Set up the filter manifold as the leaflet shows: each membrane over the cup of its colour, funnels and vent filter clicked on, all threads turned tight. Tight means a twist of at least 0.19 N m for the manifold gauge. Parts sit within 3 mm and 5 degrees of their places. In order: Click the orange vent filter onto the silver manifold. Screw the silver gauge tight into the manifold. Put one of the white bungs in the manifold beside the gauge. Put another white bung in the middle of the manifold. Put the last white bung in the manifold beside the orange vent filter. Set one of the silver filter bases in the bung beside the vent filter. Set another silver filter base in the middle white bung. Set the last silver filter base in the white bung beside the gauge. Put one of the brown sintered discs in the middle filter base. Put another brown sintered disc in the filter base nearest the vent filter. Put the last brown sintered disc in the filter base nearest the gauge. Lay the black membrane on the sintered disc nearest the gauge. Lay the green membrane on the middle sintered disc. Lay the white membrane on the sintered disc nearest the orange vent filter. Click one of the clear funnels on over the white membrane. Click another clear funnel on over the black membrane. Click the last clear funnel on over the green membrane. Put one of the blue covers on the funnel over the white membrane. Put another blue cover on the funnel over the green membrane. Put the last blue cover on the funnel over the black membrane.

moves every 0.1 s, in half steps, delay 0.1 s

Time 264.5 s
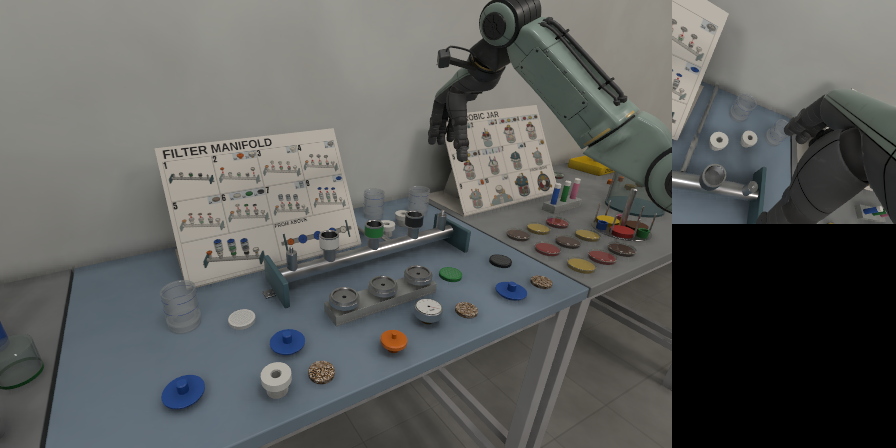C525 R559550451500600500485500599115t519487648i527625649m505626650r484626645e623542376

hold
B500500502
B500500508
B500500517
B500500525
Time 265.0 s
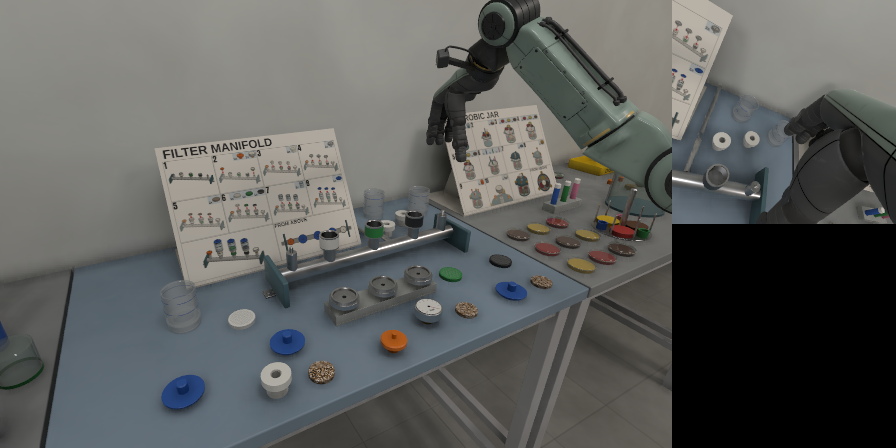C525 R557550449500600500483500599115t519487648i527625649m505626650r484626645e622542376

R499500498 B500500533
B500500540
R499500498 B500500546
B500500551
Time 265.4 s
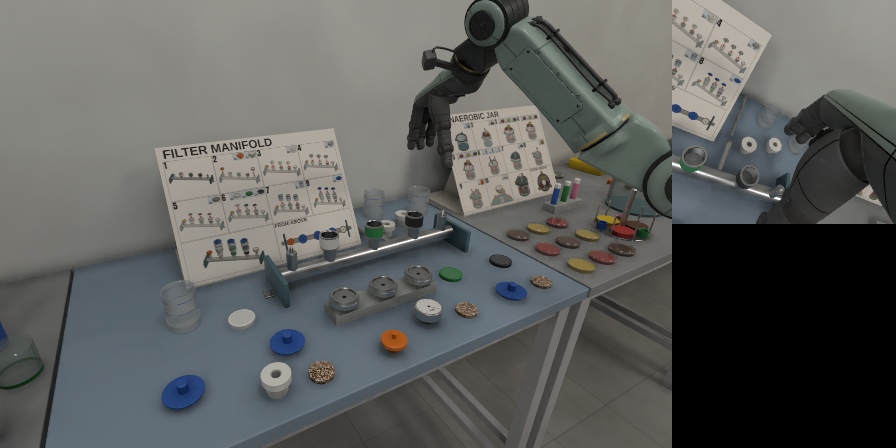C525 R545550438500600500473500596115t519487648i527625649m505626650r484626645e618542373

R499500498 B500500556
B500500560
B500500563
B500500565
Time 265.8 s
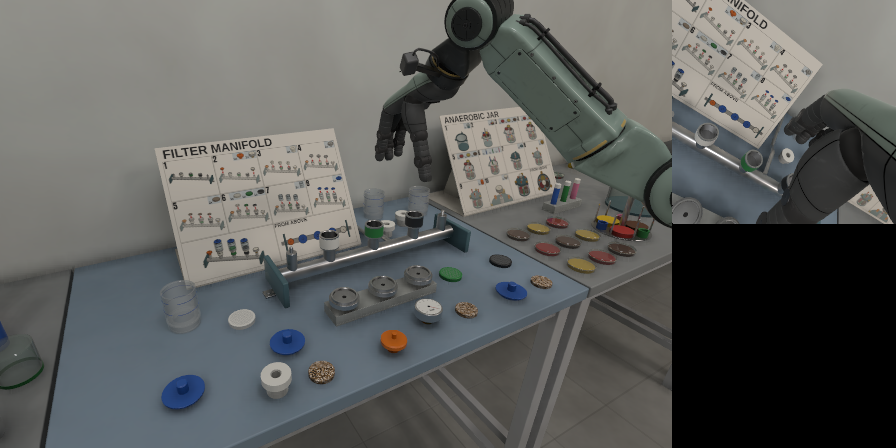C525 R529550418500600500456500590115t519487648i527625649m505626650r484626645e612542366

B500500565
B500500565
B500500564
B500500562
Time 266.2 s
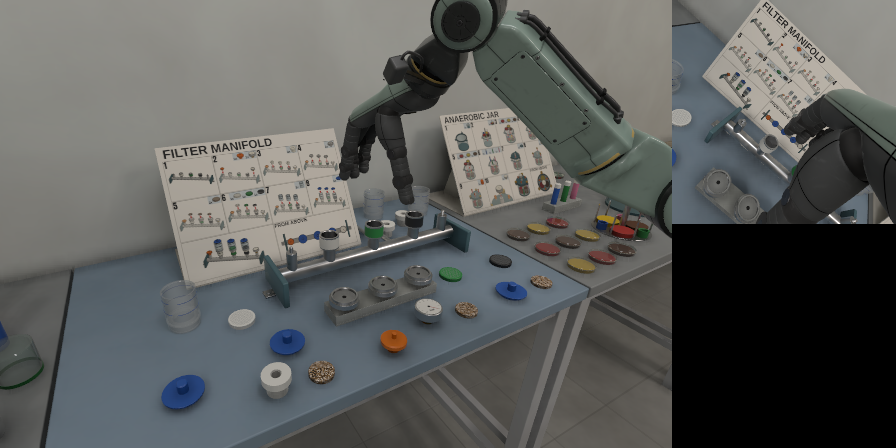C525 R514550391500600500439500579115t519487648i527625649m505626650r484626645e607542358

B500500558
B500500554
B500500549
B500500543
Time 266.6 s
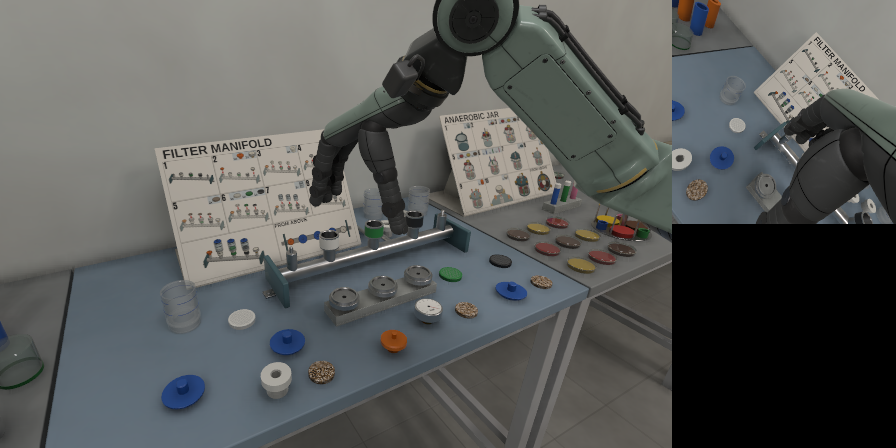C525 R507550366500600500426500567115t519487648i527625649m505626650r484626645e603542349

B500500536
B500500529
R499500503 B500500521
B500500513
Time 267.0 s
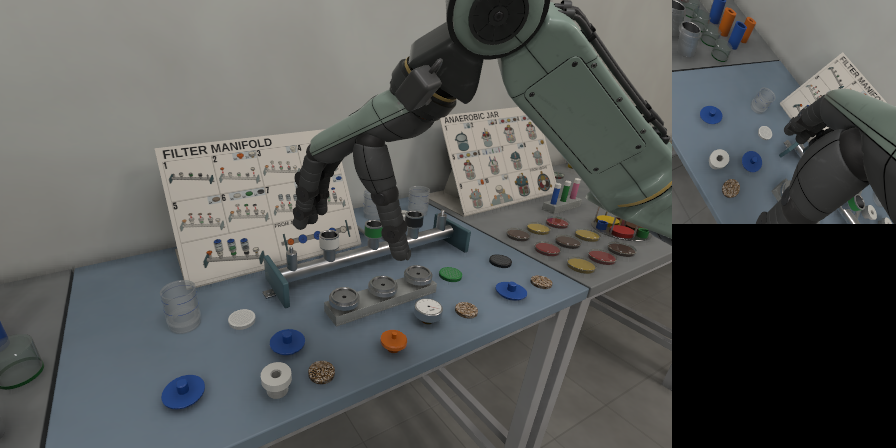C525 R504550350500600500420500559115t519487648i527625649m505626650r484626645e602542343

R500500504
hold
hold
hold
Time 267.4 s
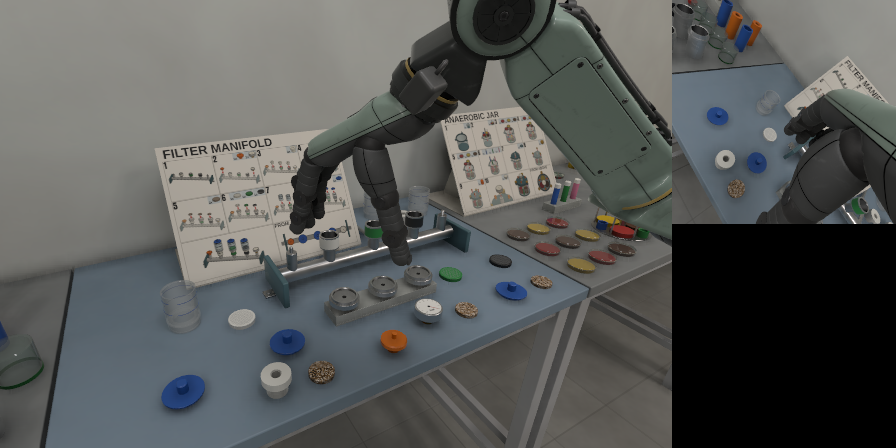C525 R504550349500600500419500558115t519487648i527625649m505626650r484626645e602542342

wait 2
Ri501500500r500490501
Ri502500500m502500500r500456495
Ri503500500r502427464
Rm503500500r503439441
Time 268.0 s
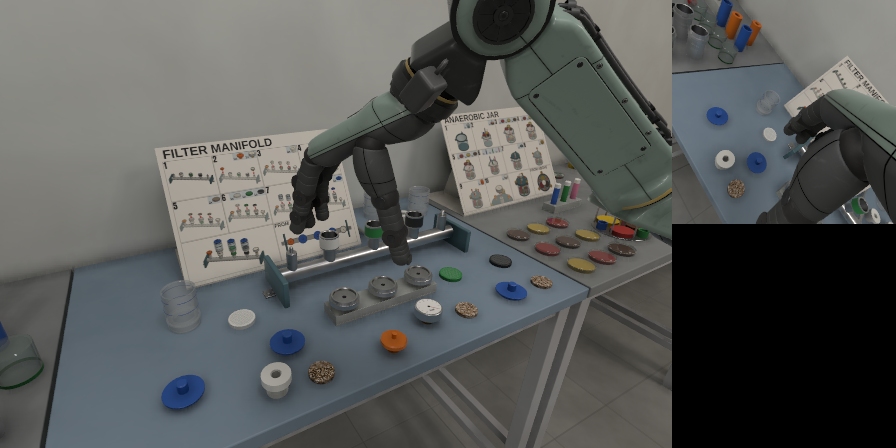C525 R504550349500600500419500558115t519487648i528625649m506626650r484609646e602542342

Rr503470447
Rm501500500r501494473
Rr500498491
Rr500501494
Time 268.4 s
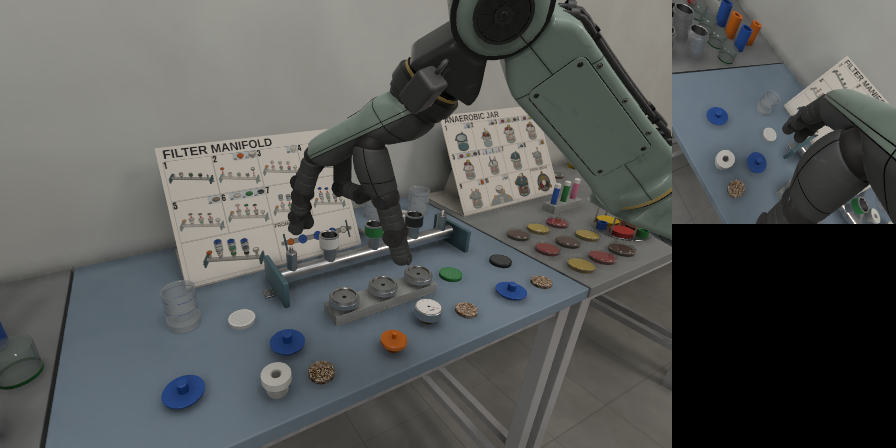C525 R504550349500600500419500558115t519487647i530625649m508626650r487548586e602542342

R503508505500498500500t500503501i500494501m500497500
R511522514500496500500t500507501i500491501m500493500
R522540524500492500500t500510501i500489500m500490500
R529554536500488500500t500510500i500490500m500489500
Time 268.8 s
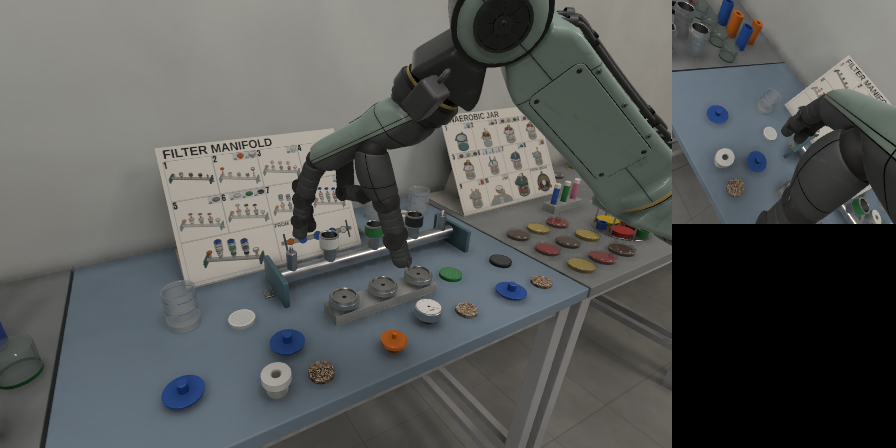C525 R505553350500600500418500557111t520490648i530619650m508622650r487549580e604543343

R537566545500484500500t500510500i500490500m500489500
R539576549500482500500t500510500i500490500m500489500
R543582551501484502500t500511500i500489500m500489500
R543582551501484502500t500511500i500489500m500489500
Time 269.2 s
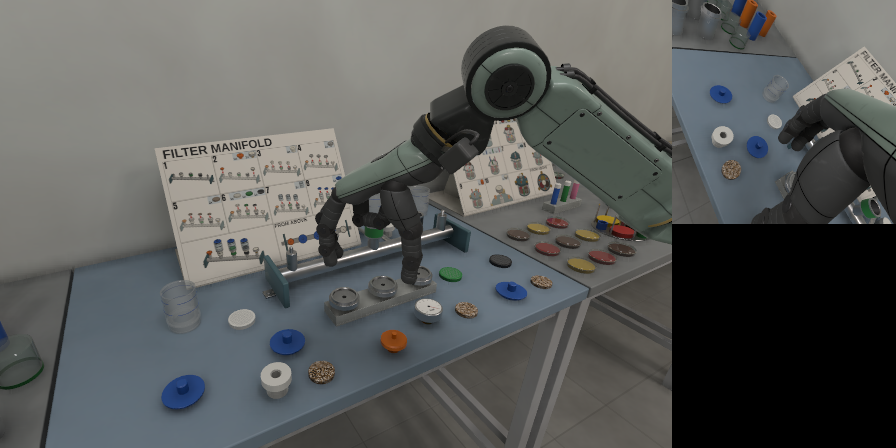C525 R512567360501600500412501547084t520503649i530605650m508608650r487549580e619546347

R539578549498486501500t500511500i500495500m500490500
R537572545500488500500t500509500i500496500m500495500
R531560540501490502500t500503500i500497500m500495500
R525546529501492502500t500502500m500497500
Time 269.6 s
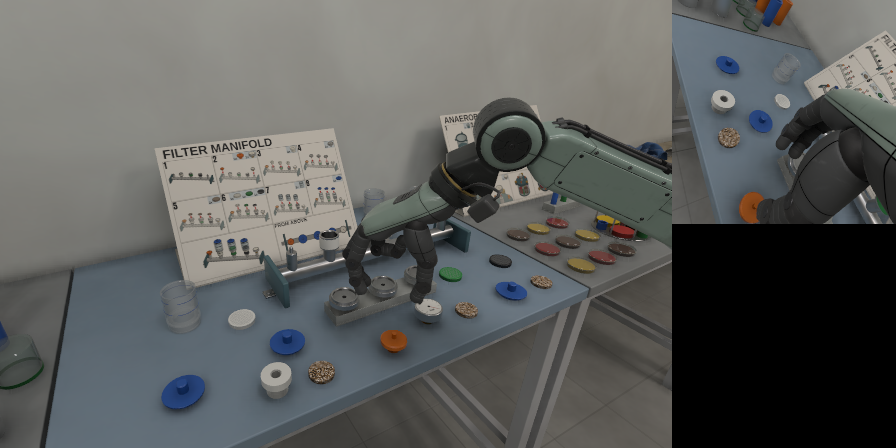C525 R521584370500600500407500537060t520517649i530596650m508596650r487549580e633548347

R515528517t500508499i500495499m500495499r500500499
R507512508t499500500i500499500m500499500r500499500
Rt500499500
hold
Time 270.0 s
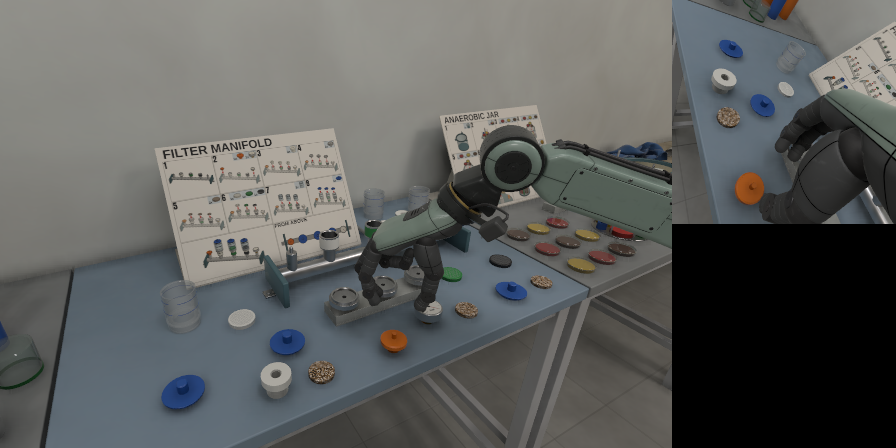C525 R525591375500600500406500533050t520522648i530591650m508592649r487549579e637548346

Rm500501500
hold
R499502498
R498526497
R500554496
R502568496
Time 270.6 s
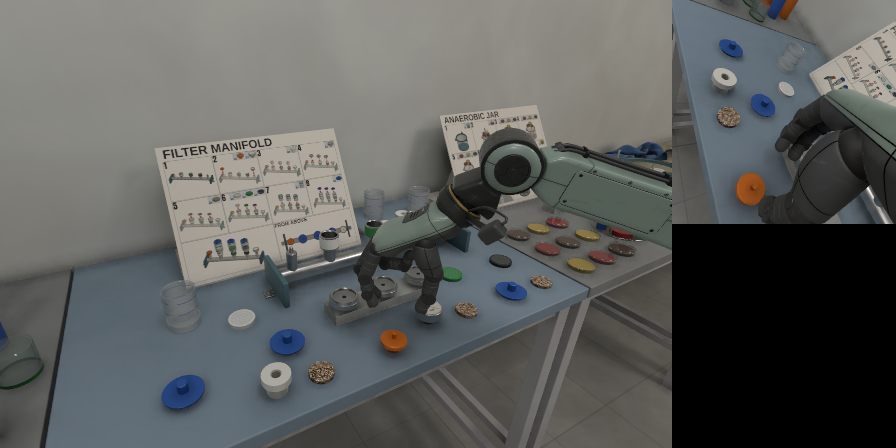C525 R524593374500600500406500533055t519519649i530593650m508593650r487548580e637548346

R502566499
R500554500
R500538500500500500500
R500518500
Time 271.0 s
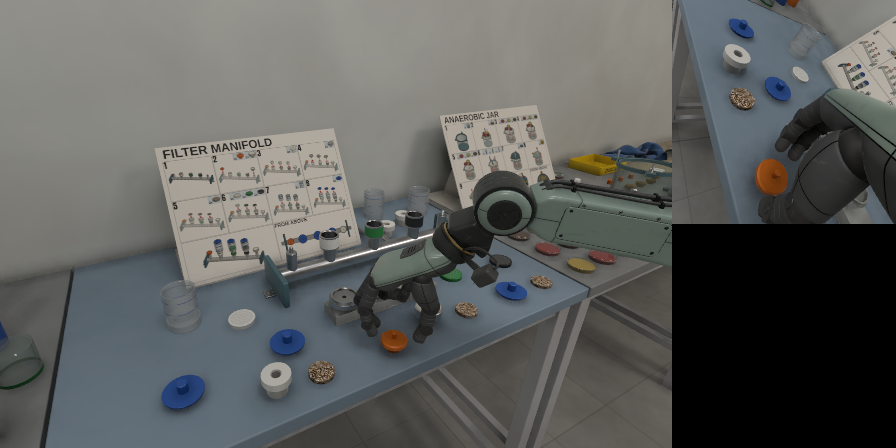C525 R525607374500600500406500533055t519519649i530593650m508593650r487548580e638548346

hold
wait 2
R500500500t500504500i500496500m500497500
R500502500t500505500i500495500m500495500
Rt500505500i500495500m500495500
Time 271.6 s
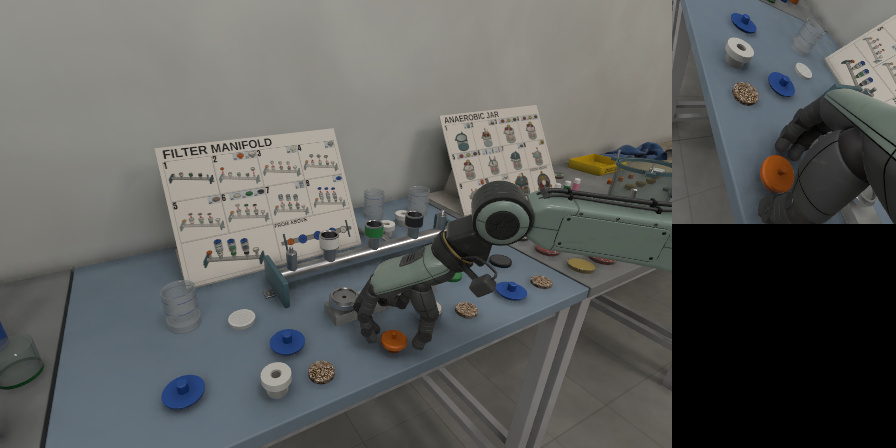C525 R525610374500600500406500533054t519519649i530592650m508593650r487548580e638548346

Rt500504500i500495500m500495500
Rt500504500i500495500m500495500
Rt500504500i500495500m500495500
Rt500504500i500494500m500495500
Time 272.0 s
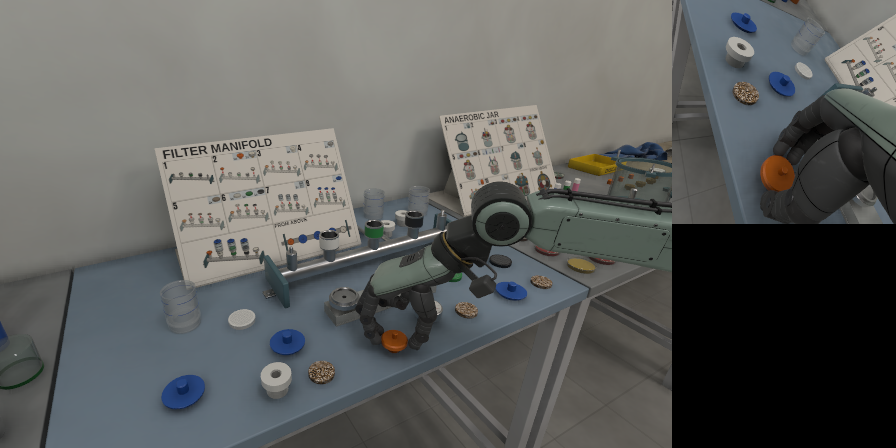C525 R525610374500600500406500533041t520525649i530585650m508586650r487548580e638548346

Rt500499500i500499500m500495500
Rt500505499i500497499m500498499
Rt501516497i499493498m500495498r500501497
Rt502526494i499489497m499492496r500500496
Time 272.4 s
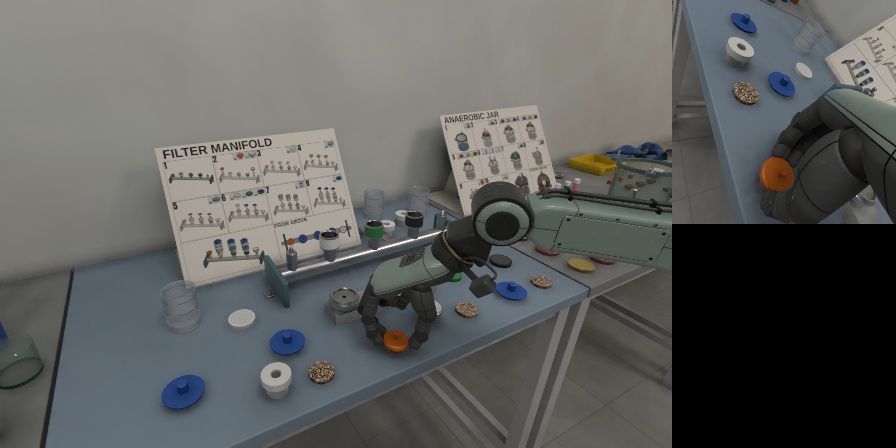C525 R525610374500600500406500533037t519525649i530582650m508582650r487548580e638548346

Rt502527493i499488497m499490496
R499490503i499486497m500488496r500500497
R496472505r500500497
R487454513r500500497
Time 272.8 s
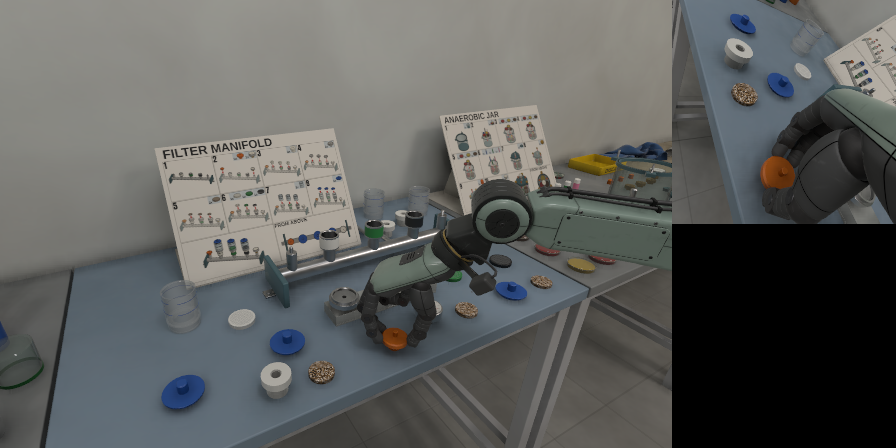C525 R525608374500600500406500533035t519528648i531582650m508582649r487548575e638548346

R472442527t503526493m499488496r500501497
R455440541r500501497
R441440552
R434444561r500501497
